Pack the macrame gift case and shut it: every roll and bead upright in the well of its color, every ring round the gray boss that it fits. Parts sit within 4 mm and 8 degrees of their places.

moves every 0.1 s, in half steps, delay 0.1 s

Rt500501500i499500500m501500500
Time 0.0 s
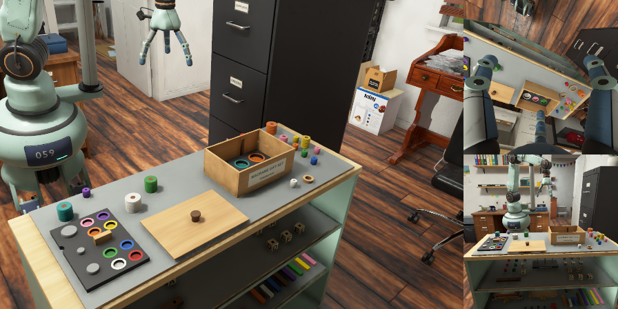C531 R454595548499600500581501559142t500418647i571541647m429541647e371509535

R499494498t500512500i490494500m510494500
R497486495
R491484482499500498500t500510499i491495499m509495499
R481492467t500507499i491495499m509495499
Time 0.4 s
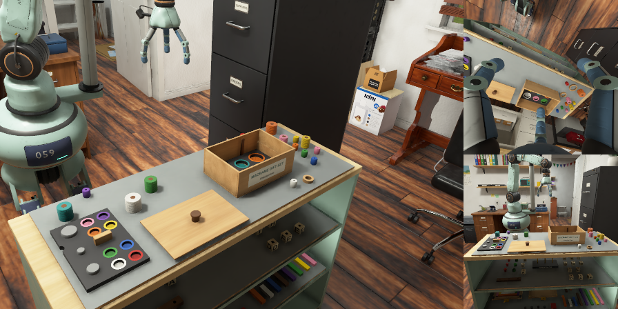C531 R453592546500600499580500559124t500430647i560535647m440535647e369508534

R473508451499500498500t500506500i490495500m510495500
R466524436498500497500t500505500i490494500m510494500
R462538427498500497500t500506500i489494500m511494500
R459544422497500495500t500507500i490494500m510494500
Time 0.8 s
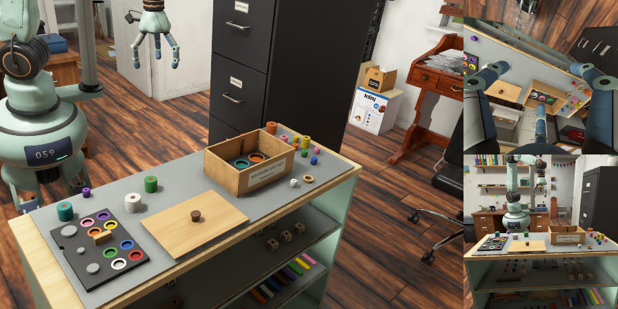C531 R446597533502600499580499559101t500437647i549528647m451528647e361507532

R459544422497500495500t500508500i490494500m510494500
R457546423497500495500t500508500i490494500m510494500
R457546423497500495500t500509500i490494500m510494500
R458546420497500495500t500509500i490494500m510494500
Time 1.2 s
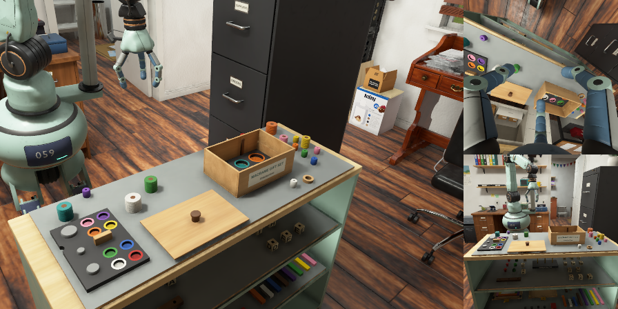C531 R436607516506600498580496560076t500448647i537521647m463521647e355506532

R459544422497500495500t500510500i491495500m509495500
R459546422495502496500t500512500i496497500m504497500
R459548422495502496500t500512500i497498500m503498500
R459550426495500496500t500501500
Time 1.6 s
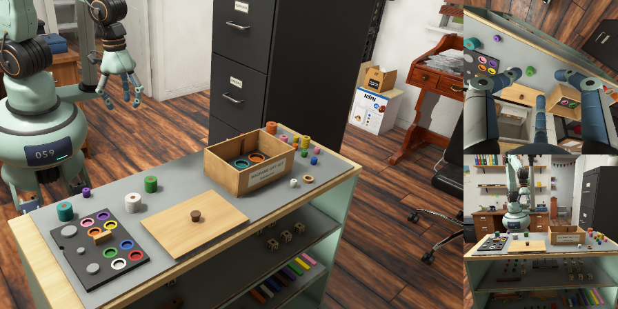C531 R428617499510599496580494559055t500461647i530517647m470517647e355506531

R466552436t500507498i488493496m512493496
R473552448498500497500t500505500i499500500m501500500
R483546466t500509498i492495497m508495497
R491534482t500502501i505503502m495503502
